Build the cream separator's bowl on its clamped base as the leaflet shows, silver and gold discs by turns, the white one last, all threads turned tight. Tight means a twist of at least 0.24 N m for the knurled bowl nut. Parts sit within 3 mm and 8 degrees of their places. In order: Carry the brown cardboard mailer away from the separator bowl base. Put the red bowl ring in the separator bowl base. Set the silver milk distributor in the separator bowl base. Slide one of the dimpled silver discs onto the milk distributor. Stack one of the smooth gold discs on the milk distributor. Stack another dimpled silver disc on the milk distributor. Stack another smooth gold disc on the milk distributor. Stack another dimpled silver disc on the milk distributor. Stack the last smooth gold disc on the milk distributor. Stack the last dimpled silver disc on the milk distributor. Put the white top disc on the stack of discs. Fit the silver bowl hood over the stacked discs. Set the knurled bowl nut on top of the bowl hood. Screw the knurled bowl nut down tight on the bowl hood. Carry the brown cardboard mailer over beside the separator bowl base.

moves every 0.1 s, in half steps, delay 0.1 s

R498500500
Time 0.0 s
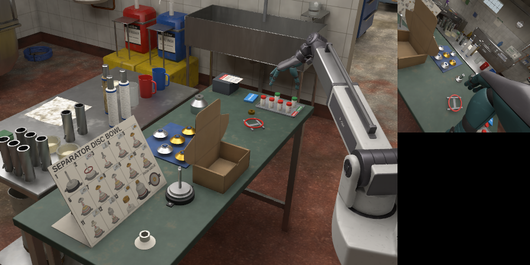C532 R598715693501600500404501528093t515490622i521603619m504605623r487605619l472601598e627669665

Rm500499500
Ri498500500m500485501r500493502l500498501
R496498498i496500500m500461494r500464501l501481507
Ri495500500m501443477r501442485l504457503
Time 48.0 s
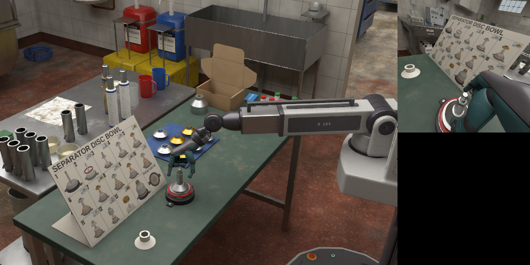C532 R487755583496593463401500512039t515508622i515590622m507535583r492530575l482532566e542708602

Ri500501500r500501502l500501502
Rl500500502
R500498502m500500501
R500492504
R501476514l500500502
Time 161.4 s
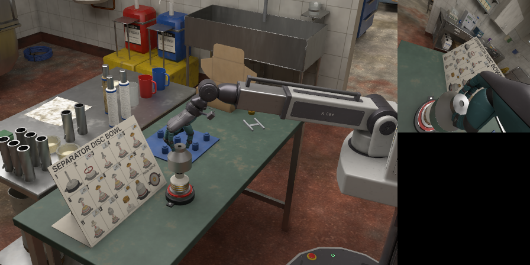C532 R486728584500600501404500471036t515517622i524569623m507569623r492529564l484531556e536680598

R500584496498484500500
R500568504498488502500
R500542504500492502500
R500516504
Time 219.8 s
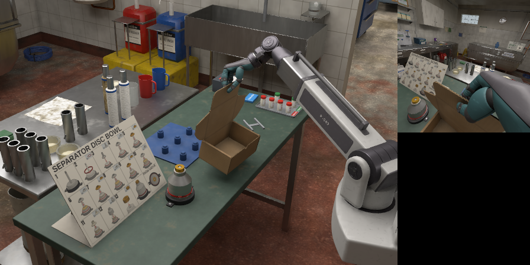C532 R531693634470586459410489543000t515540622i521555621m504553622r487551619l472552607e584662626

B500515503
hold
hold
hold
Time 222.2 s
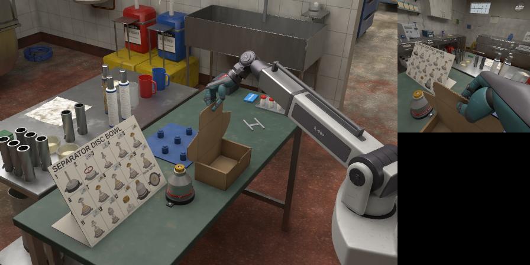C532 R517711631482587453406500534000t515540622i521555621m504553622r487551619l472552607e566674627

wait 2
R500498500t500503499i500498500m500499500
Rt501500500i500501500m500499500
Rt500499500m500501500r500501500l500501500
hold
Rt500499500i500501501m500502500r500502500l500502500
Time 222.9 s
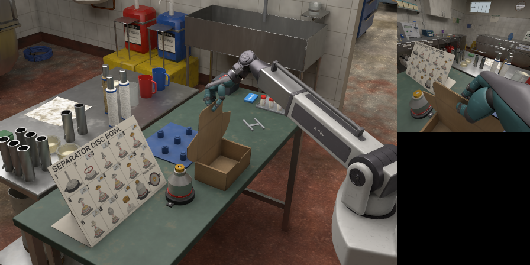C532 R516711631483587453406500535002t515538622i521556621m504554623r487551619l472552607e566674627

Rt500499500m500502500r500502500l500502500
Rt500495500i500505501m500505500r500506500l500505501
Rt500492500i500509501m500510500r500511501l499513501
Rt500489500i500512501m500512500r500514501l499514501
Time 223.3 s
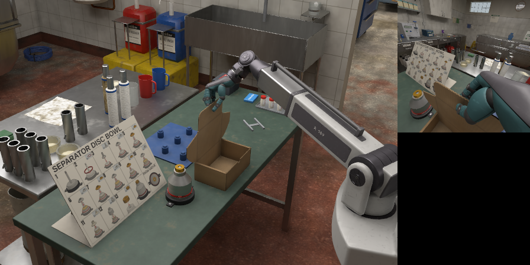C532 R516711631483587453406500535008t515535622i521560622m504558623r487556619l472556607e566674627

Rt500489500i500514501m500512500r500515500l500515500
Rt500488500i500513500m500512500r500509499
Rt500488500i500511499m500511500r500512499l501511499
Ri500506499m500508500r500510500l501509499
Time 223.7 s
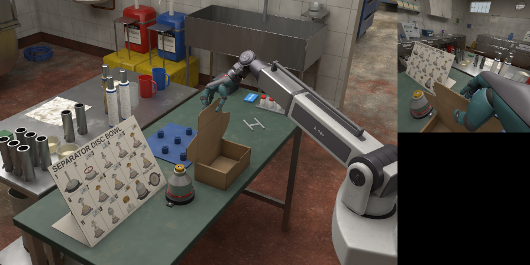C532 R517711631483587453406500535034t515524622i521574624m504572623r487571620l472572608e566674627

Rl501508499
hold
hold
hold
R498498500
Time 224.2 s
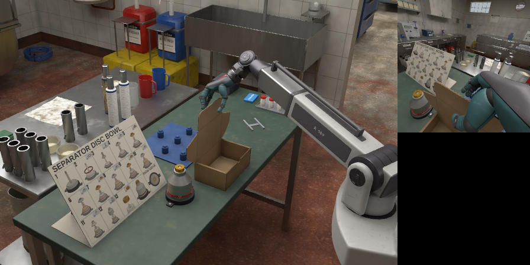C532 R516711631483587453406500535050t515515622i521580623m504580623r487581620l473582606e566674627

R498494500
R498490500
R498480500
R498464500
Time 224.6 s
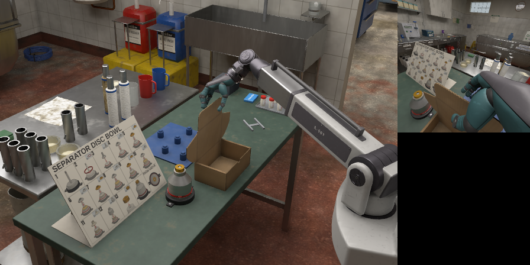C532 R517709631483587453406500534050t515515622i521580623m504580623r487581620l473582606e566673627

R498454500
R498450500
R500450502
R503448508
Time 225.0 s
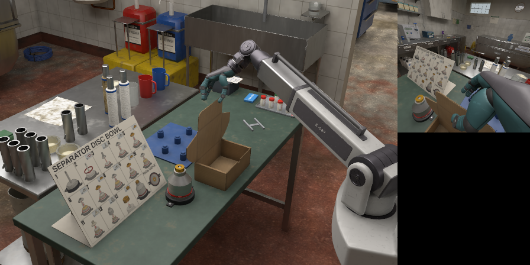C532 R516699631483587453406500535050t515515622i521580623m504580623r487581620l473582606e565665628

R511448519
R518448531
R520454533
R516464529
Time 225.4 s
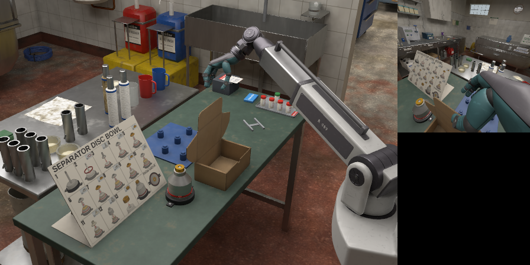C532 R520688636483587453406500535050t515515622i521580623m504580623r487581620l473582606e567655632

R511478519500498500500
R503492508
hold
R498500500
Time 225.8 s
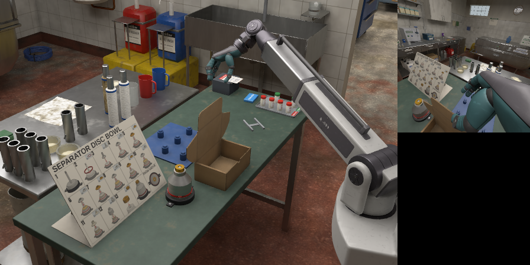C532 R522684639483587453406500534050t515515622i521580623m504580623r487581620l473582606e569650636

hold
hold
hold
hold
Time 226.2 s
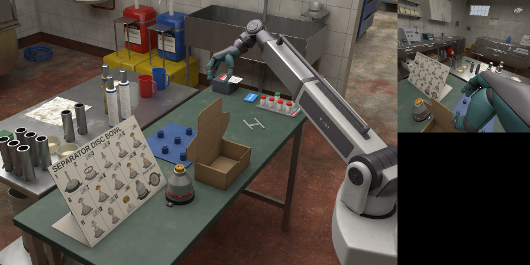C532 R522684639483587453406500534050t515515622i521580623m504580623r487581620l473582606e569650636

hold
hold
hold
hold
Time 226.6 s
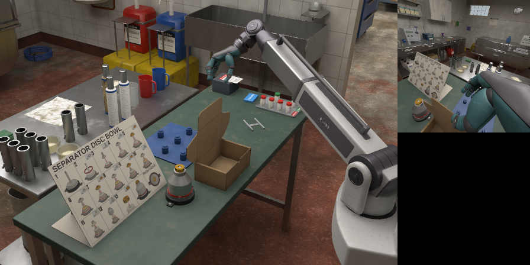C532 R522684639483587453406500534050t515515622i521580623m504580623r487581620l473582606e569650636

done
